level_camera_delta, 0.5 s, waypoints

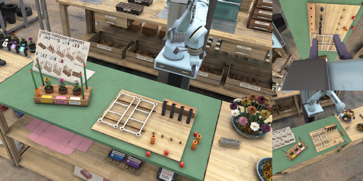R 331 685 1061, 12 99 -1, -14 1 -99, 38. Base. Camera 1064, 3 63 78, 100 -5 0

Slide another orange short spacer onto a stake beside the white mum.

R547660427496452549500 B500500500
